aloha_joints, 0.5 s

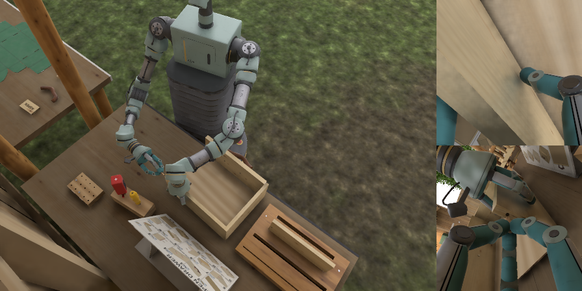R joints 32 13 -27 76 116 -60 122, 594 26 880, 32 94 -9, -3 -9 -100, 1, tips 0 -8 145, 8 5 146, -8 5 146. L joints 77 16 -81 50 109 -104 48, 641 157 831, -1 0 -100, -95 32 1, 32, tips 0 23 147, 22 -13 147, -22 -12 147. Torso joints 352. Base. Camera 1071 500 2141, -48 -19 -86, -40 91 2
[1.340, 0.274, -1.413, 0.872, 1.910, -1.813, 0.834, 0.23, 0.000, 0.023, 0.147, 0.022, -0.013, 0.147, -0.022, -0.012, 0.147, 0.552, 0.235, -0.465, 1.327, 2.032, -1.051, 2.138, 0.01, 0.000, -0.008, 0.145, 0.008, 0.005, 0.146, -0.008, 0.005, 0.146, 0.352, 0.000, 0.000, 0.000]

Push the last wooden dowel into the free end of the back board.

[1.289, 0.243, -1.406, 0.797, 1.844, -1.739, 0.759, 0.09, 0.000, -0.015, 0.122, -0.021, 0.012, 0.111, 0.020, 0.012, 0.111, 0.553, 0.233, -0.465, 1.321, 2.034, -1.053, 2.134, 0.00, 0.000, -0.001, 0.142, -0.002, 0.000, 0.140, 0.002, -0.002, 0.140, 0.352, 0.000, 0.000, 0.000]
